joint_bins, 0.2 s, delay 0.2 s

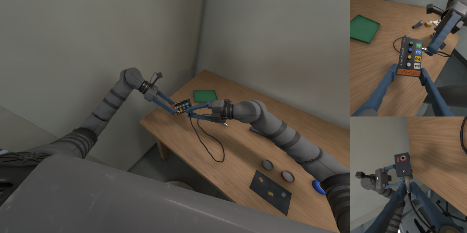R joints 43 42 -57 119 -110 52 -124, 455 34 966, 13 88 -45, -16 -43 -89, 11. L joints 28 36 -20 104 -121 105 -66, 491 130 935, -2 -80 -60, -93 -21 30, 59. Camera 91 18 1417, 57 14 -81, 24 -97 0

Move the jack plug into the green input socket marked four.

150 121 114 127 115 152 128 0 129 128 127 126 130 130 125 101
